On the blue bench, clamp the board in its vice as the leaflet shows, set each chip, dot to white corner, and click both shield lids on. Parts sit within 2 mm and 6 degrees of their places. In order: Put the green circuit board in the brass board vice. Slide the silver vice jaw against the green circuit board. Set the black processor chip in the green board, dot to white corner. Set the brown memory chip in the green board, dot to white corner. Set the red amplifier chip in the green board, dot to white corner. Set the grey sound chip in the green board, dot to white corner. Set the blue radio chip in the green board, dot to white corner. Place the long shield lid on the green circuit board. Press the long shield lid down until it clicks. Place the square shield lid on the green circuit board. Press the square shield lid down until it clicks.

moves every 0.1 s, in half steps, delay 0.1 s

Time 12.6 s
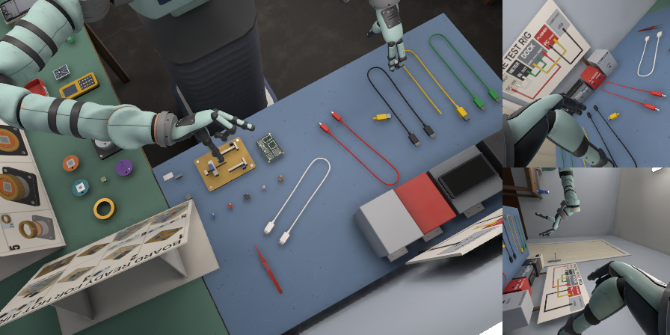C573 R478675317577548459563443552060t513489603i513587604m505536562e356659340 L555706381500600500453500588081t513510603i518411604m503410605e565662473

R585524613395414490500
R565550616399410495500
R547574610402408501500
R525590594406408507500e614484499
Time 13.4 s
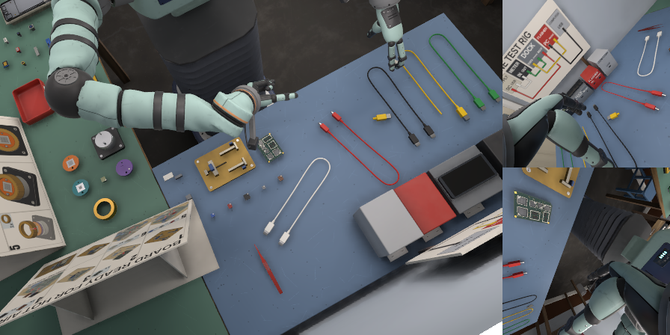C573 R497705358581542540442558557060t513489603i513587604m505536562e402655335 L555706381500600500453499588081t513510603i518411604m503410605e565662473

R472560479431432539500e592480538
R475538466437440540500e582484540
R480518458443450539500e576486543 L496496500
R484504457447460539500e566488544
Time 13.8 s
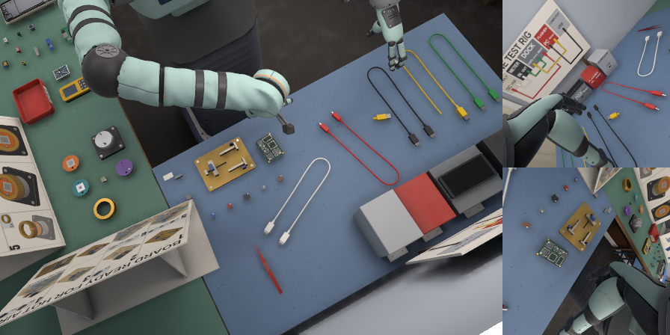C573 R490718353541581541413549491060t513489603i513587604m505536562e421650342 L555706381500600500453499588081t513510603i518411604m503410605e565662473

R488492461451470535500e560490543
R493482465457476530500e550492539
R495478472462482526500e544492538
R498478480470488521500e533498531
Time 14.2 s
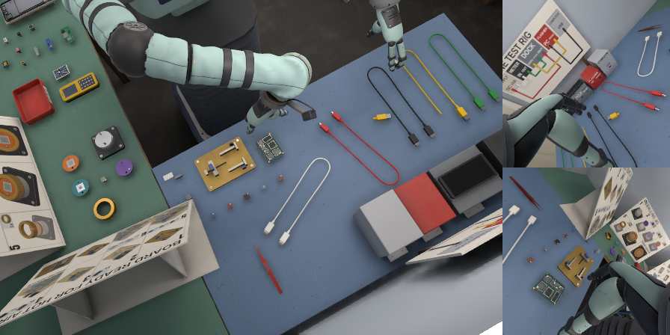C573 R487718343512598517410517460060t513489603i513587604m505536562e433647351 L555706381499600500453499588081t513510603i518411604m503410605e565662473

R500478484475492514500e528502523
R499484490483494510500e520500518
R498490496491496507500e513502513
hold
